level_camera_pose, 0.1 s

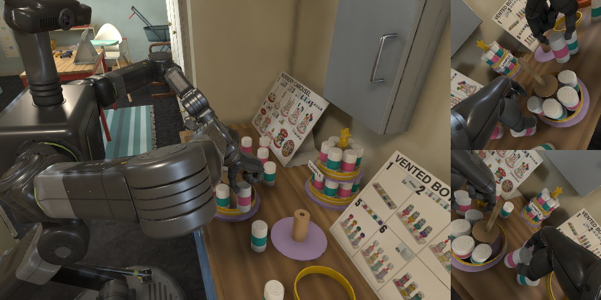R 43 509 621, 0 100 0, 85 0 52, 21, tips 15 21 124, 15 70 125, 6 44 69, -10 40 61, -21 40 55. L -6 540 792, 0 100 0, -96 1 28, 32, tips 16 -14 124, 15 -79 125, 6 -43 68, -10 -41 60, -22 -40 54. Base. Camera 675, -1 53 85, 100 2 0
R511627405500600500585500552021t500500500i500500500m500500500r500500500l500500500 L499635448500600500404501528032t500500500i500500500m500500500r500500500l500500500 B500500500

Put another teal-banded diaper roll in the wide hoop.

R508618412500600500578500563006t501514497i502486497m500500498r500500498l500501498 L494632459500600500404500528035t500503500i500497500m500499505r500502504l501501504
